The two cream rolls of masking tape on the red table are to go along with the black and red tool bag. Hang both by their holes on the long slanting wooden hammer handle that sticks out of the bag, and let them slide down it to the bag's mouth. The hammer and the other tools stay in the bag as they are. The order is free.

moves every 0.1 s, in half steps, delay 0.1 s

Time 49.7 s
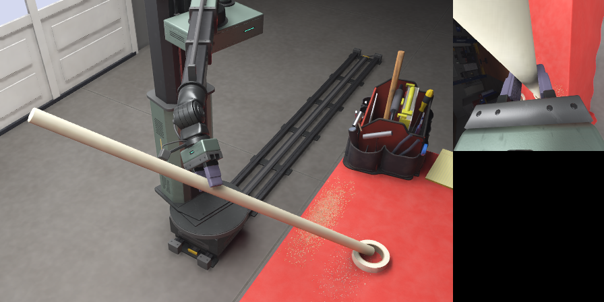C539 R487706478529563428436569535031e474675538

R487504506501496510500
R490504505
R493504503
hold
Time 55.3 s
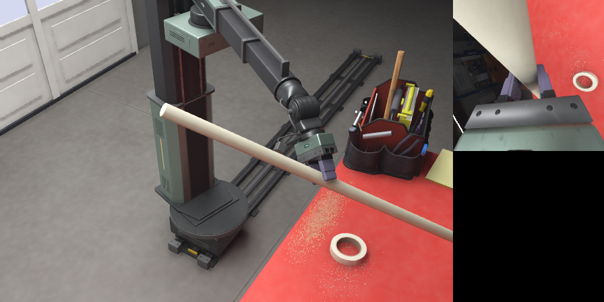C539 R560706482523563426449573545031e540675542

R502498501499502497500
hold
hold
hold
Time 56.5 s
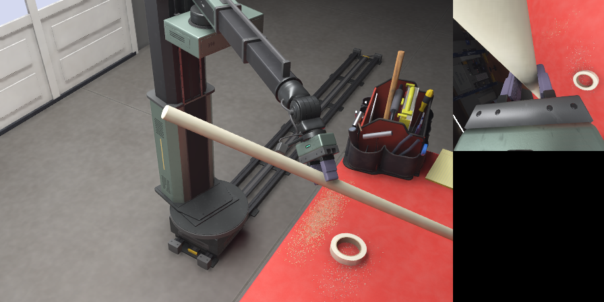C539 R560706481522562425450573546031e541675542

R507498511
R516500517500502500500
R519500519501506503500
R526500519500506504500
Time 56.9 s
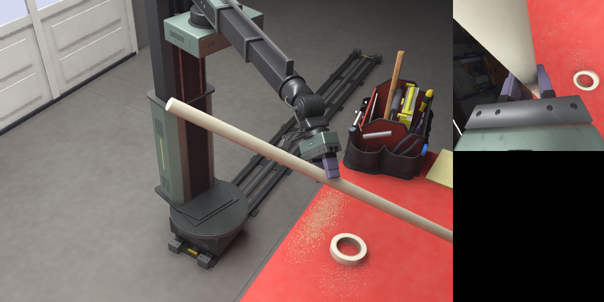C539 R562706484517562424450572547031e545675545

R533502516501502506500
R531502510502500504500
R527502505502498501500
R520500505502498501500
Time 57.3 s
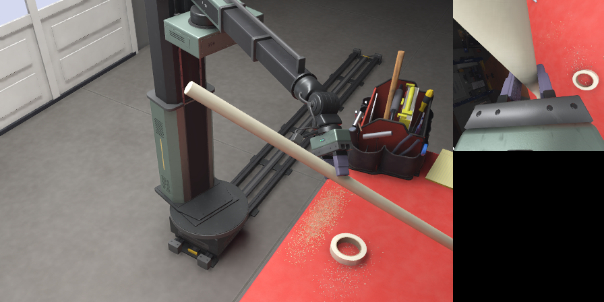C539 R569706487514564424446569548031e553675547

R510498504499502502500
R504498505
R499498506499500502500
R496498502498498503500
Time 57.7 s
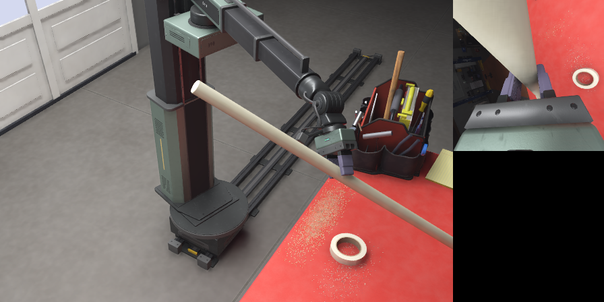C539 R570706487512564424446569549031e555675548

R493500496500496504500
R486500496500494504500
R479500499500494504500
R476500501499496506500
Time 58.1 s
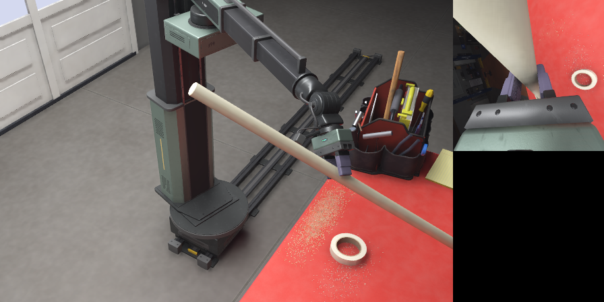C539 R568706487515564424444569547031e552675547

R474500500497496508500
R472502499499496509500
R472502499499496509500
R473500502499494509500
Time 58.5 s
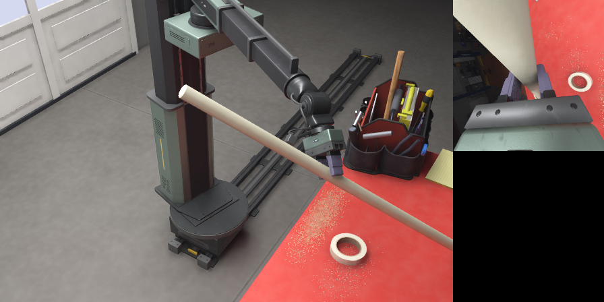C539 R562706486517563424443569544031e545675547

R473500502499494509500
R473502502502494508500
R473502502502494508500
R473502502500494507500
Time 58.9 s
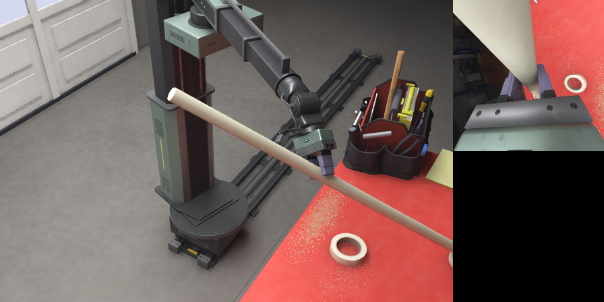C539 R557706487519563425441568542031e539675547

R473504502500494507500
R474504500500494507500
R473504502500494507500
R475502503500494507500
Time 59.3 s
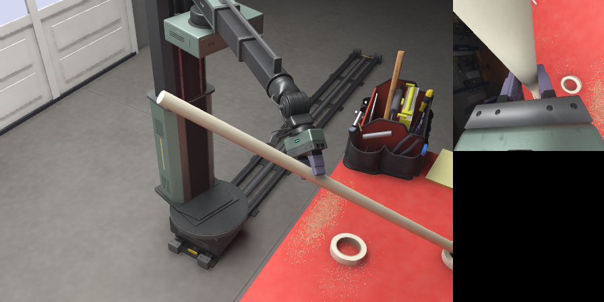C539 R552706487521563425440569541031e535675547

R476502504500494507500
R482504503500494507500
R487504502
hold
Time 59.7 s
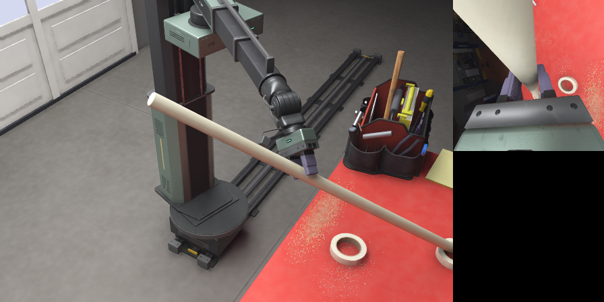C539 R547706487523563426439569539032e529675547

hold
hold
hold
R499502502500498504500
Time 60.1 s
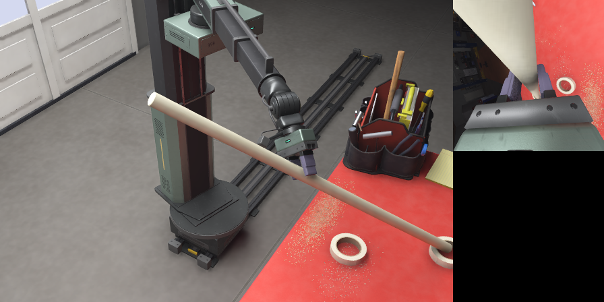C539 R547706487522564426437567539032e529675547

R499502502499498506500
R499502502500498507500
R497502501
R493502500500496507500
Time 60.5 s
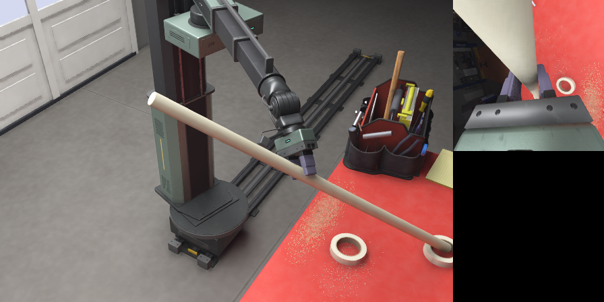C539 R547706487522564426437567539032e529675547

R485502502500494507500
R479502503500494507500
R476502504500494507500
R475502503500494507500
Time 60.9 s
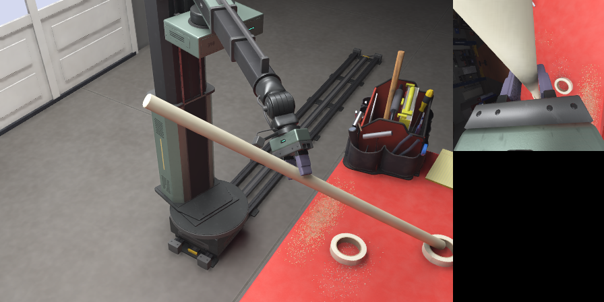C539 R543706487524563427436567537032e525675547

R475502503500494507500
R475502503500494507500
R474502505500494507500
R474502505500494507500
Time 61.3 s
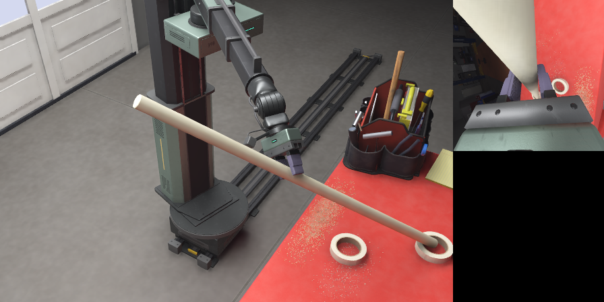C539 R537706488526563427435567535032e519675548

R474502505500492507500
R474504505
R474504505502494508500
R474502505500494507500
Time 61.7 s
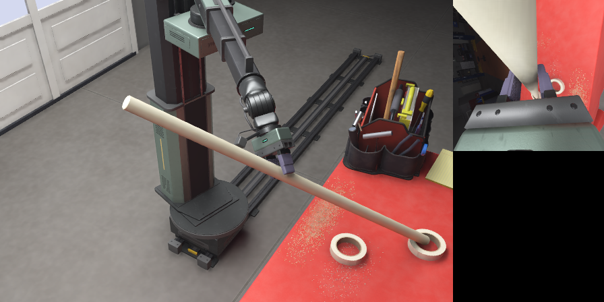C539 R532706488528563428434567533032e514675548

R474502505500494507500
R472504504502494508500
R472504504502494508500
R472502504500494507500
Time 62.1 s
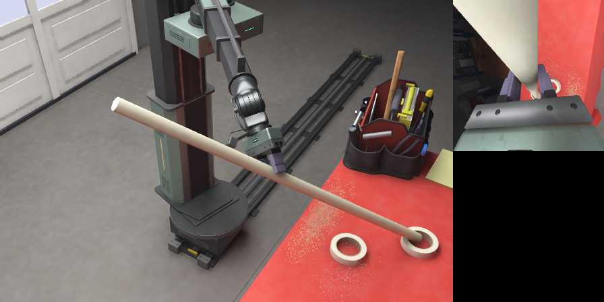C539 R526706489530564429433567532033e508675549

R472502506500494507500
R472502506500494507500
R471502505500494507500
R472504504502494508500
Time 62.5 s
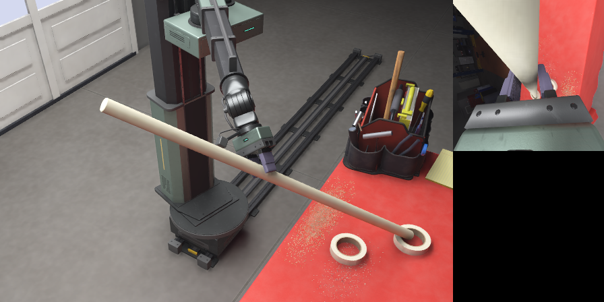C539 R520706490532563429432567530033e502675549

R474504505502494508500
R472504506500494507500
R470504507
R471504505499494509500
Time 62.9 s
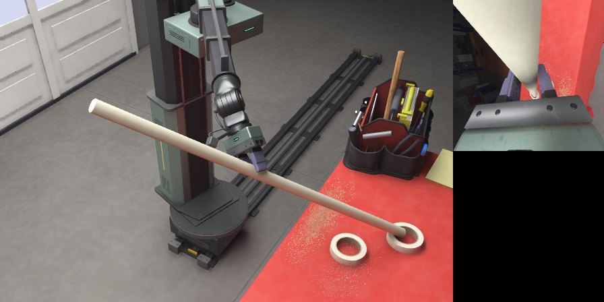C539 R515706491533564430432567529033e497675550

R471504505499494509500
R471504505500494507500
R472504506500494507500
R472504506
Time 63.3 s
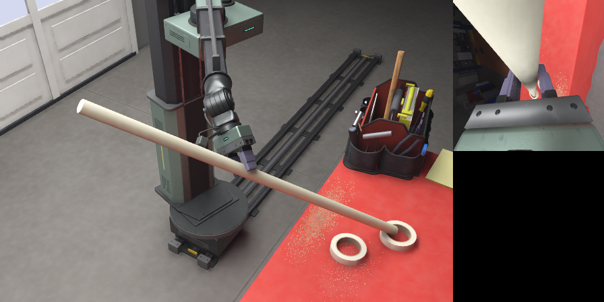C539 R509706492535564431431567527033e491675550

R470504507499496509500
R471504505499494509500
R478504505
R486504503
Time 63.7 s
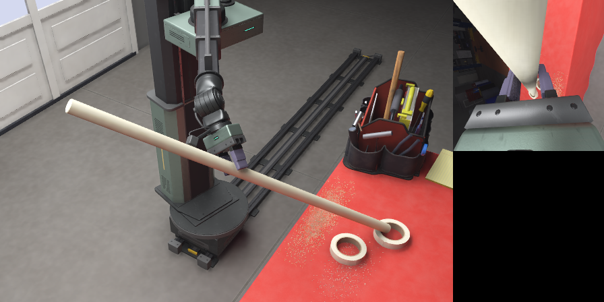C539 R503706493536563432431567526034e485675551

R493506503
hold
R499504502
hold
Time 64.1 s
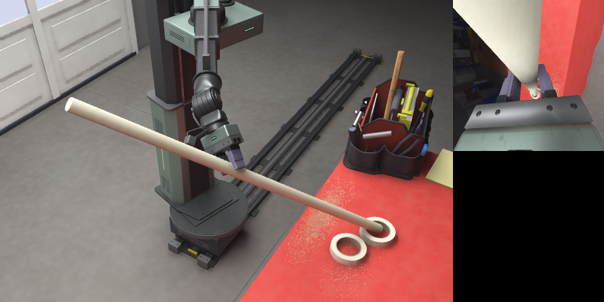C539 R502706493535564432430566526033e484675551

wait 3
R501504503
R501504503500496507500
hold
hold
R499504497
